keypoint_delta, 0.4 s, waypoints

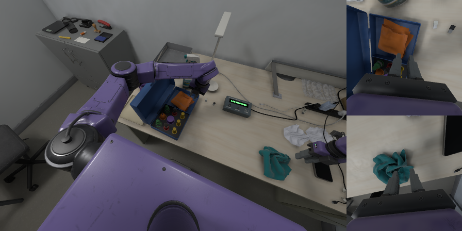R 626 588 81, -5 100 -9, 89 1 -46, 30. L 122 555 434, -12 98 15, 88 18 -45, 19. Base. Head 25 62. Camera 697, 0 88 47, 100 0 0

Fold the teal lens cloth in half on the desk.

R541544545474484445458484448 L500500500
